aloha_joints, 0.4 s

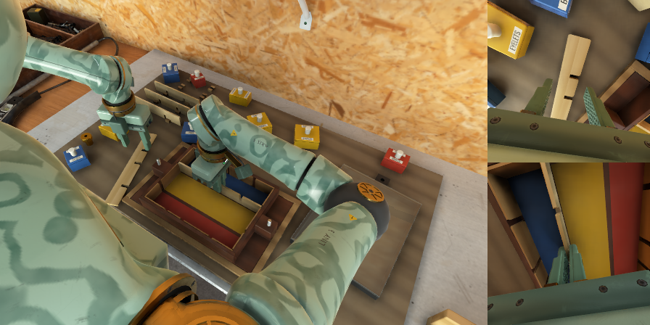R joints 81 14 -85 105 -150 116 140, 427 -2 51, 1 1 -100, -100 0 -1, 5. L joints 98 61 -103 125 104 -92 -66, 417 255 57, 0 0 -100, 35 -94 0, 51. Torso joints 222. Base. Camera 114 -270 639, 53 34 -78, 54 -84 0
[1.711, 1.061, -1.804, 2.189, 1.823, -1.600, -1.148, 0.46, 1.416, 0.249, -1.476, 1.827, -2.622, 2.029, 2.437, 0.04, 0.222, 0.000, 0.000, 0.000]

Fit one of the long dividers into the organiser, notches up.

[1.681, 1.055, -1.808, 2.177, 1.786, -1.578, -1.157, 0.46, 1.415, 0.250, -1.476, 1.829, -2.622, 2.029, 2.438, 0.18, 0.221, 0.000, 0.000, 0.000]
